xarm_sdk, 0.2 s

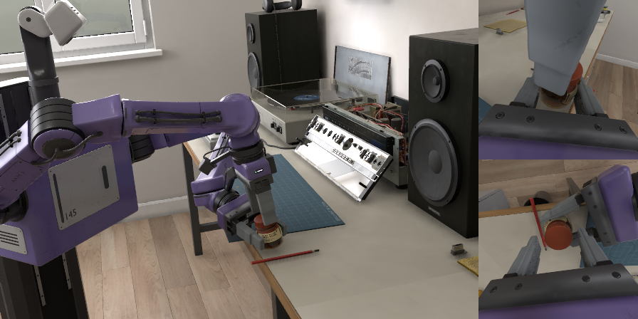R 559 73 90, 13 11 -99, -75 66 -2, 62. L 569 77 37, 92 -31 -25, -36 -92 -15, 53. Camera 1104 -864 551, -51 81 -30, 86 51 -8
right.set_servo_cartesian([558.6, 72.5, 89.9, -178.7, 9.7, -131.0])
right.set_gripper_position(561)
left.set_servo_cartesian([568.7, 77.2, 37.3, -147.9, -73.1, -52.2])
left.set_gripper_position(479)

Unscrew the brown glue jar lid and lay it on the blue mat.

right.set_servo_cartesian([560.6, 74.3, 77.8, -178.7, 9.8, -130.9])
left.set_servo_cartesian([568.5, 77.2, 37.7, -147.7, -73.1, -52.3])
left.set_gripper_position(386)
